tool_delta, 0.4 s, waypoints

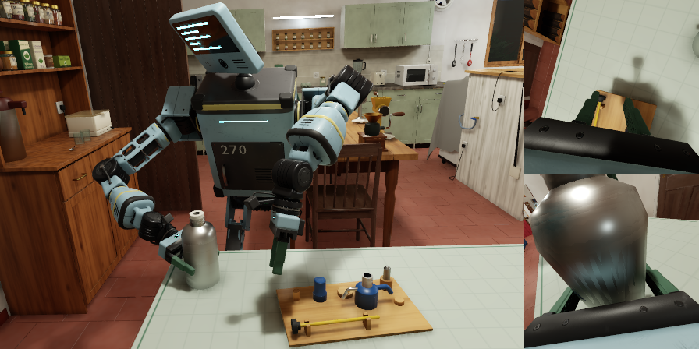R -187 546 890, 81 30 -51, -53 0 -85, 96. L 14 454 712, -21 93 -29, -11 28 96, 44. Base. Camera 610, -1 31 95, 100 4 0

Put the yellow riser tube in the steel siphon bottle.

R500500500500500500484 L452483579508481502500 B500500500
